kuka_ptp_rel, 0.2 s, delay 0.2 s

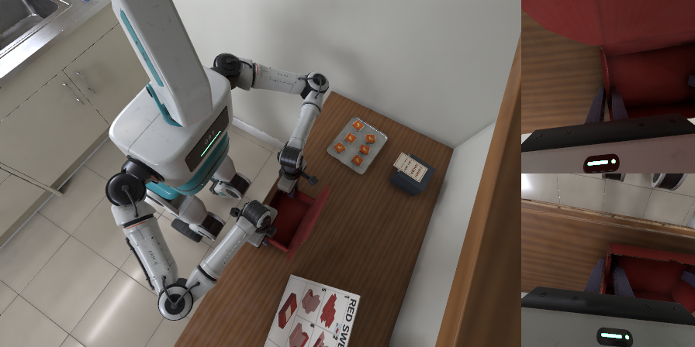R joints 68 34 -76 118 -117 97 -101, 422 -108 798, 21 0 -98, 1 100 0, 22. L joints 76 33 -85 117 -113 91 -99, 424 99 796, 21 0 -98, -1 -100 0, 14. Torso joints 278. Base. Camera 446 -281 1785, -16 36 -92, 87 50 4

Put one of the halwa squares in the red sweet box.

R: PTP_REL {A1 1.84, A2 -0.22, A3 1.43, A4 0.58, A5 2.44, A6 1.85, A7 0.40}
L: PTP_REL {A1 1.79, A2 0.00, A3 1.45, A4 0.63, A5 2.40, A6 1.67, A7 0.14}
L: GRIP(22.4)
